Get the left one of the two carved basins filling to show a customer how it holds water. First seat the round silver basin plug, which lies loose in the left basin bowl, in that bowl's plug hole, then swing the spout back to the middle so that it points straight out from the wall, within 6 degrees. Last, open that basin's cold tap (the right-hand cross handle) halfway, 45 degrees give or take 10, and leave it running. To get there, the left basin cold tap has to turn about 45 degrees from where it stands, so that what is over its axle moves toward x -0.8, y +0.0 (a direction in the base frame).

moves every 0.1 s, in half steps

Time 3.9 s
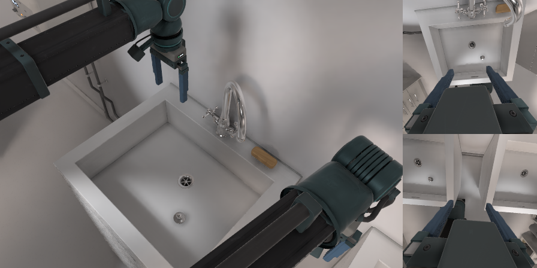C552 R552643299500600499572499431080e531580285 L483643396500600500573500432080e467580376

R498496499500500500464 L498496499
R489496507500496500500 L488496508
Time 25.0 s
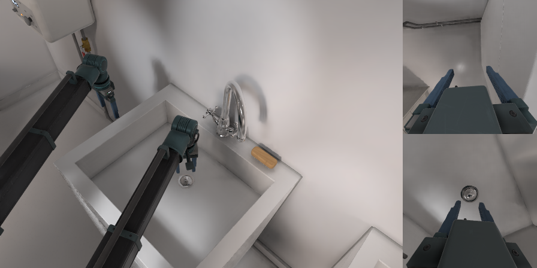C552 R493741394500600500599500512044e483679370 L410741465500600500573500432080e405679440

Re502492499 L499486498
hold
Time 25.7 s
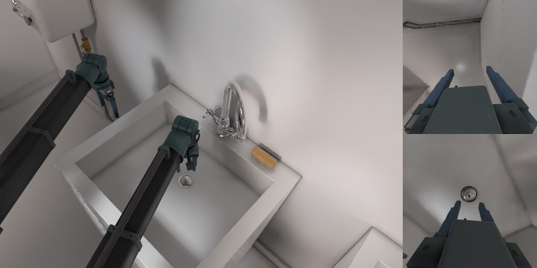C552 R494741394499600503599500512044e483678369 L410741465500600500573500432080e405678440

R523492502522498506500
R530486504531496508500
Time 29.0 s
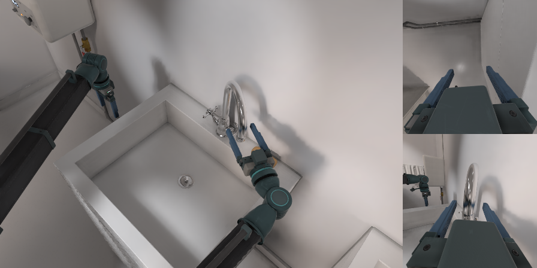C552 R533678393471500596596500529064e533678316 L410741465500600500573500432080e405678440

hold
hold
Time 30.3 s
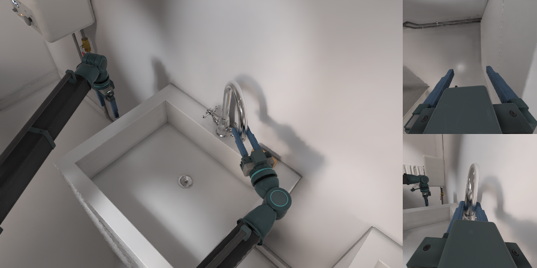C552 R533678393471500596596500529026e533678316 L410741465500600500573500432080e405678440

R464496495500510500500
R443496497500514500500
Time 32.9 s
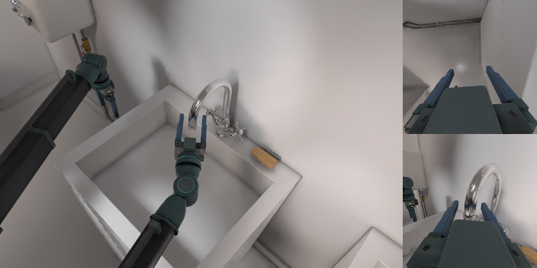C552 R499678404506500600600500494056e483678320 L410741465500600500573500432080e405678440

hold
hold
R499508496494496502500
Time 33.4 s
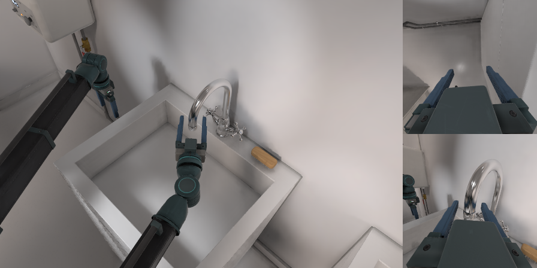C552 R499681404503504600600501497056e484678319 L410741465500600500573500432080e405678440

R501552489474484511500
R515558486471484516500
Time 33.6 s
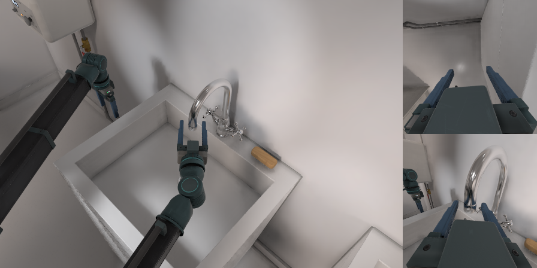C552 R499686403498513599600505502056e487678319 L410741465500600500573500432080e405678440

R530558488470486519500
R548554493471488522500
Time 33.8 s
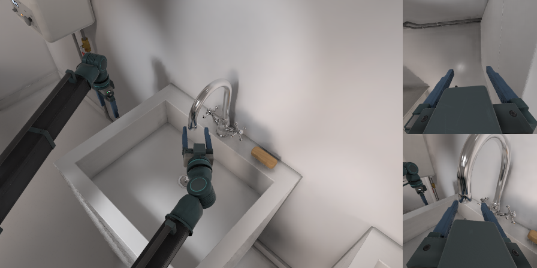C552 R501693402492523597599512506056e493678320 L410741465500600500573500432080e405678440

R568546498474490526500
R583536507476492527500
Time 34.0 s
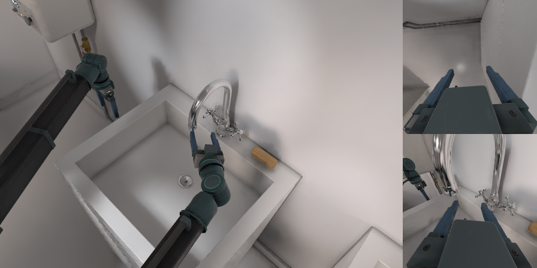C552 R508698402486531594597522507056e502678322 L410741465500600500573500432080e405678440

R591528515479492529490
R593522521479492530500
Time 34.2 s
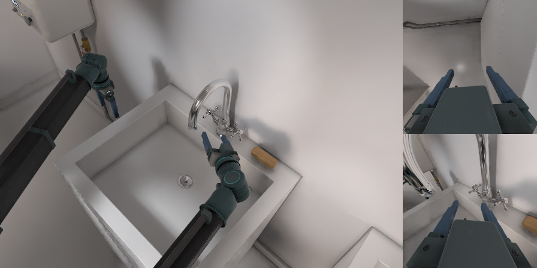C552 R518701404480536591594533508056e515678327 L410741465500600500573500432080e405678440

R589518524479492530500
R584516527479494530500
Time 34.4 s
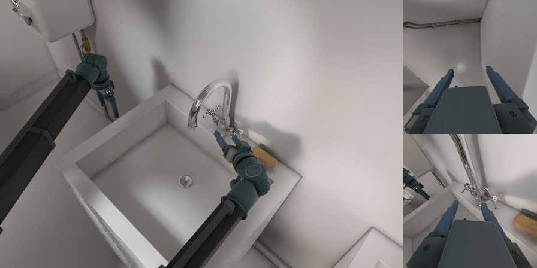C552 R527704406473540587590544508051e528678332 L410741465500600500573500432080e405678440

R578516529479494529500
R563512525481494522500
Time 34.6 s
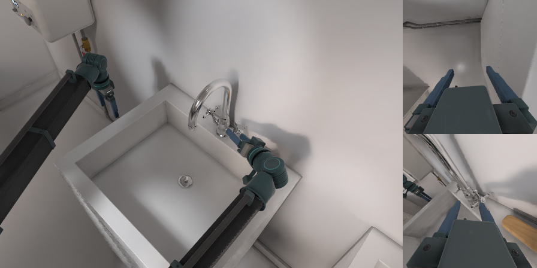C552 R536706409467544584584554506046e539678338 L410741465500600500573500432080e405678440

R544508517486496516500
R521500507
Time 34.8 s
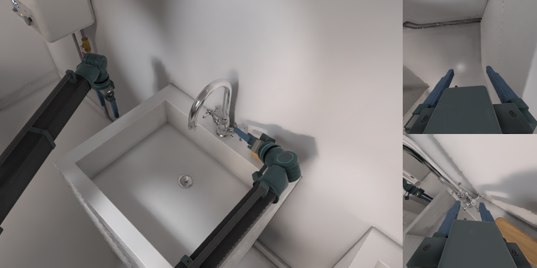C552 R541707412462546580581559504046e547678343 L410741465500600500573500432080e405678440

R506496500
R499494498500500500500
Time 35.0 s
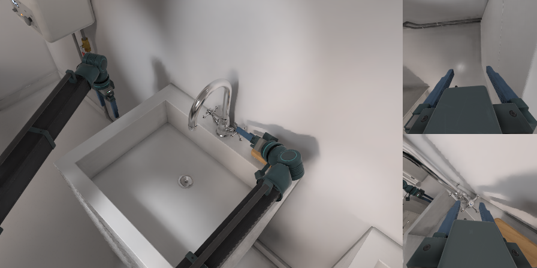C552 R542707412462546580580560504046e548678343 L410741465500600500573500432080e405678440

hold
hold
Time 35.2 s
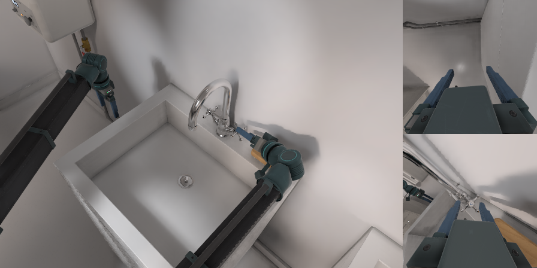C552 R542707412462546580580560503046e548678343 L410741465500600500573500432080e405678440

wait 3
R498494499
hold
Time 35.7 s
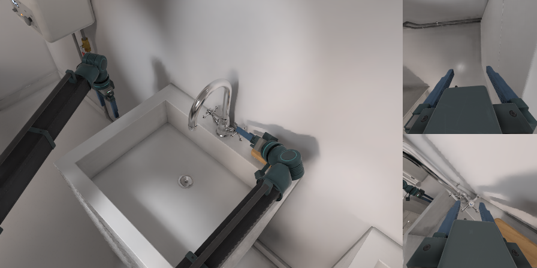C552 R541707412462546580580560504046e548678344 L410741465500600500573500432080e405678440

hold
hold
R497502505497502497500
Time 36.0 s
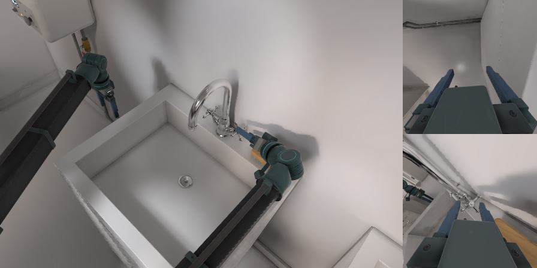C552 R541707412462546580580560504046e548678344 L410741465500600500573500432080e405678440

R493512512494506493500
R488518518491508490500
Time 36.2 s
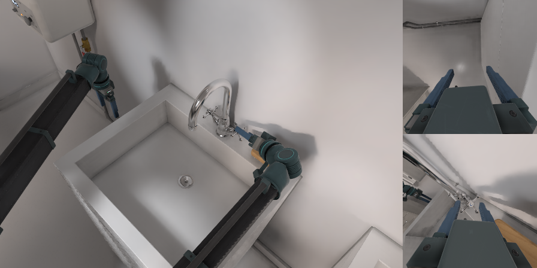C552 R541709414464549580581558501046e546678345 L410741465500600500573500432080e405678440

R486520518491508488500
R487518520492508488500
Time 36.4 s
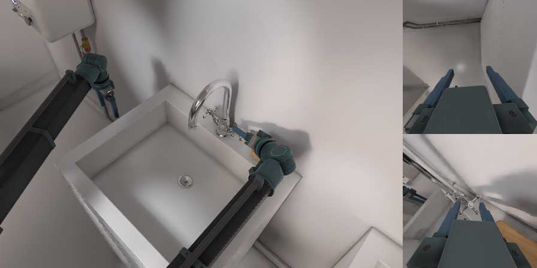C552 R539712416468553579583555497046e542678347 L410741465500600500573500432080e405678440

R486516518492508488500
R489512513493508489500
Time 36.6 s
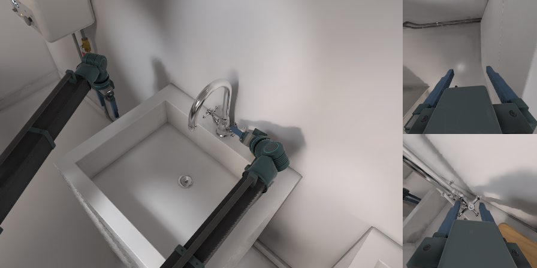C552 R538714418473556578586551493046e538678350 L410741465500600500573500432080e405678440

R494506508496506493500
R497500505
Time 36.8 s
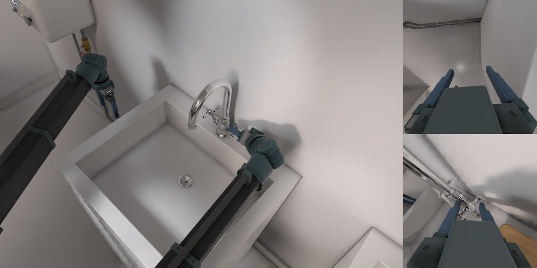C552 R537715419477558578587548490046e536678351 L410741465500600500573500432080e405678440

hold
hold
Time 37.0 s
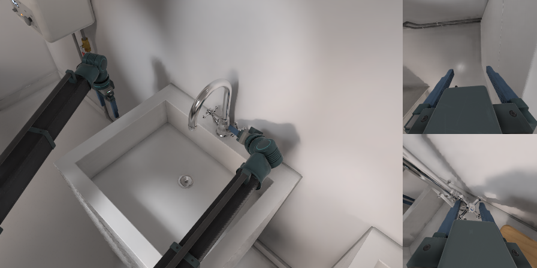C552 R537715420477559578587548489046e535678351 L410741465500600500573500432080e405678440

R499496498500500500478
hold
hold
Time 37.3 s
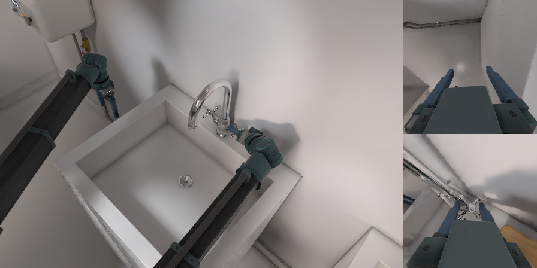C552 R537715420477559578587548489044e535678351 L410741465500600500573500432080e405678440

hold
hold
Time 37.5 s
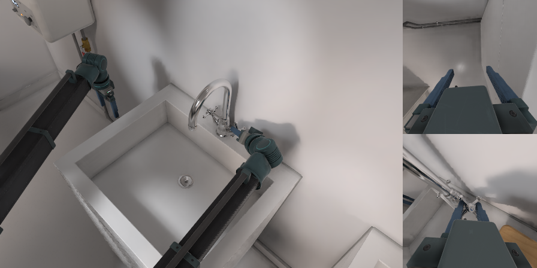C552 R537715420477559577587548489029e535678351 L410741465500600500573500432080e405678440

hold
R499492496502498499494
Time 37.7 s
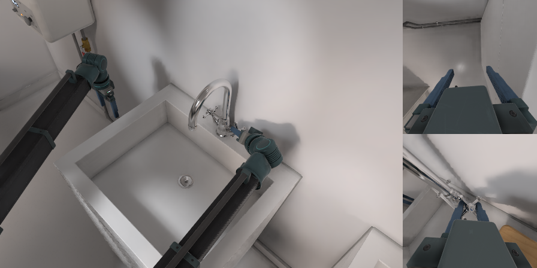C552 R537715420477559577588547490029e535678351 L410741465500600500573500432080e405678440

R499494496505490486500
R499492498509478471500
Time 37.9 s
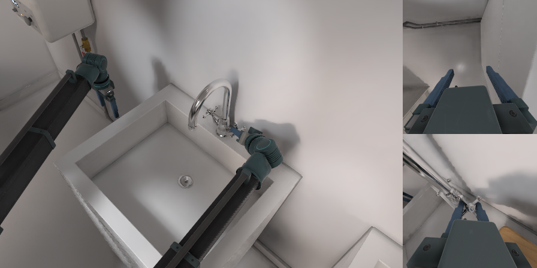C552 R537715420477559577591542495029e535678351 L410741465500600500573500432080e405678440

R499492498515466455500
R499492498516460446500
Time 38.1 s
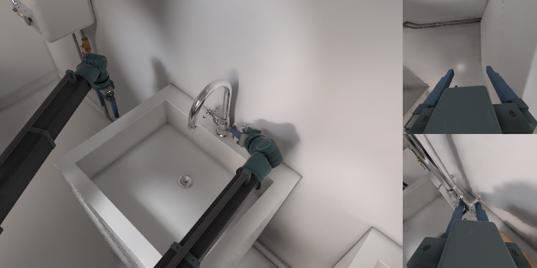C552 R537715420477559578596525509028e536678351 L410741465500600500573500432080e405678440

R499492498518458443500
R499494498515462448500
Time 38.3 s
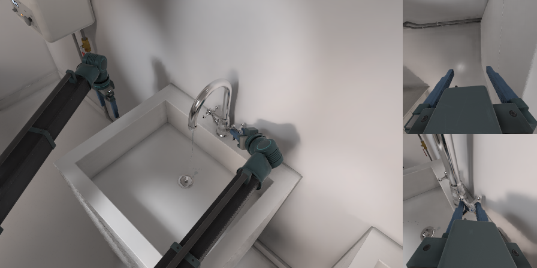C552 R537715419476559578597505525027e536678351 L410741465500600500573500432080e405678440

R499494498512472460500
R498494499509480473500
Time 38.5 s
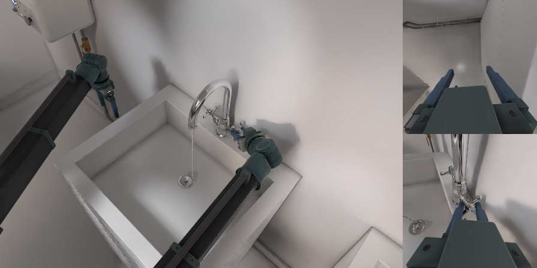C552 R537715419478559578594492533027e535678351 L410741465500600500573500432080e405678440

R498494499505488486500
R498494499503494495519
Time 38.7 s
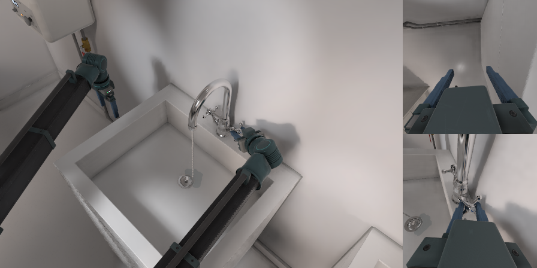C552 R537715419478559578592487536027e535678351 L410741465500600500573500432080e405678440

hold
hold
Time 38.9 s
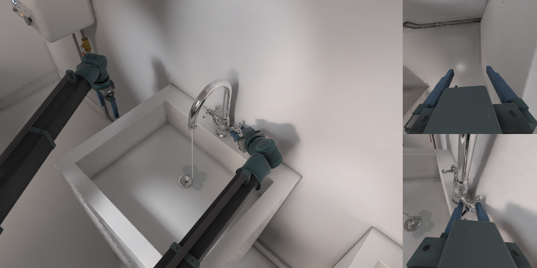C552 R537715420477558578592487537038e535678351 L410741465500600500573500432080e405678440

R499496498500500500500
R501496498
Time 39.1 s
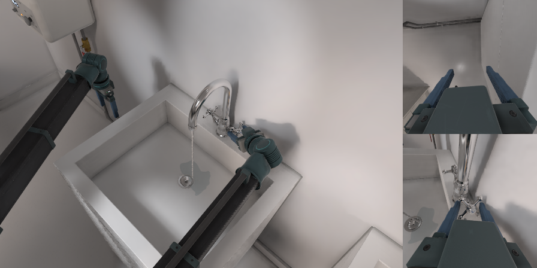C552 R537715420477559578592487537046e535678351 L410741465500600500573500432080e405678440

hold
hold
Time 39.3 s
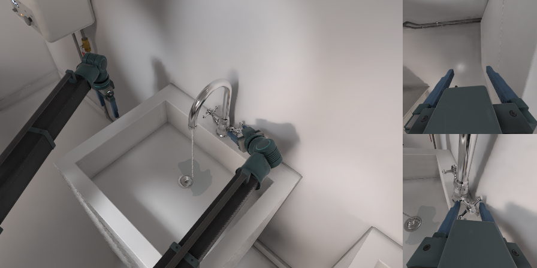C552 R537715420477559578592487537046e535678351 L410741465500600500573500432080e405678440

hold
hold
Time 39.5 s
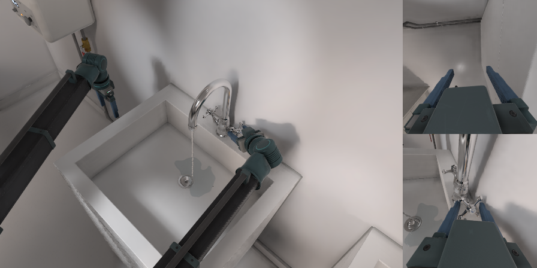C552 R537715420477559578592487537046e535678351 L410741465500600500573500432080e405678440

hold
hold
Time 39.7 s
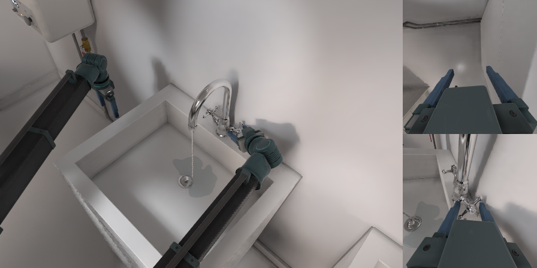C552 R537715420477559578592487537046e535678351 L410741465500600500573500432080e405678440

R501496498
hold
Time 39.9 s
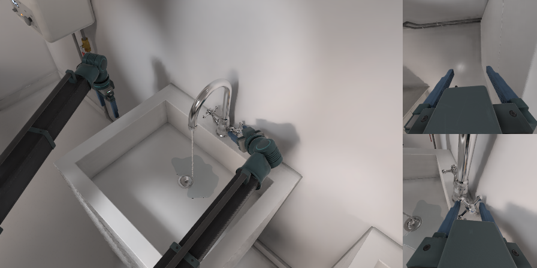C552 R537715420477559578592487537046e535678351 L410741465500600500573500432080e405678440

hold
hold
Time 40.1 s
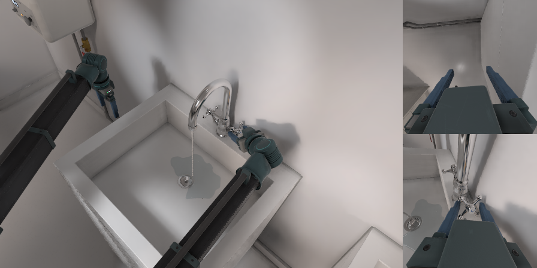C552 R537715420477559578592487537046e535678351 L410741465500600500573500432080e405678440

R506482484505498505500
R513468470513498509500
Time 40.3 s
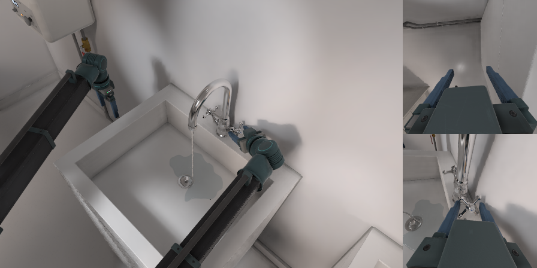C552 R538714418476556579592488537046e536678350 L410741465500600500573500432080e405678440

R524454452521502509500
R532444442525508510500
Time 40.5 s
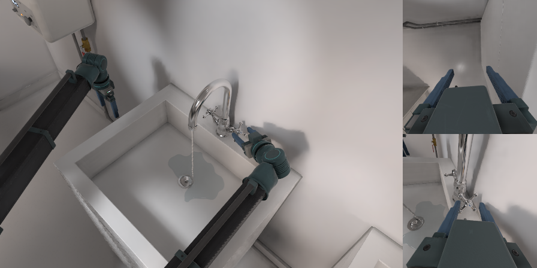C552 R541709413475549583593488535046e539678344 L410741465500600500573500432080e405678440

R535440437527514507500
R531444440526516503500
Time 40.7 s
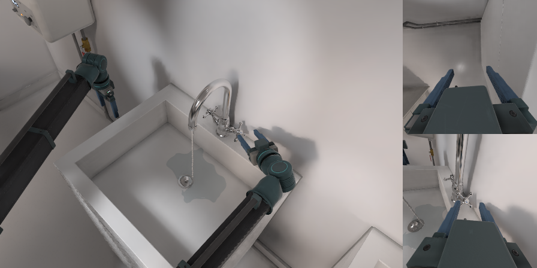C552 R544704406479540589595487529046e540678334 L410741465500600500573500432080e405678440

R522454451520516499500
R515466463516514498500
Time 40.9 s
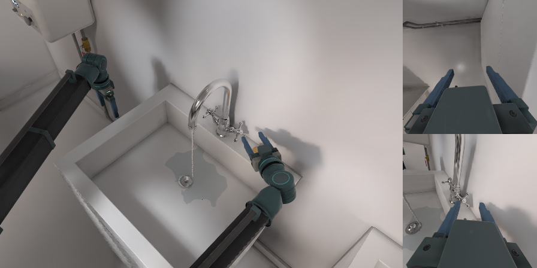C552 R547700402484534593596485522046e539678327 L410741465500600500573500432080e405678440

R507478479510510497500
R503486489
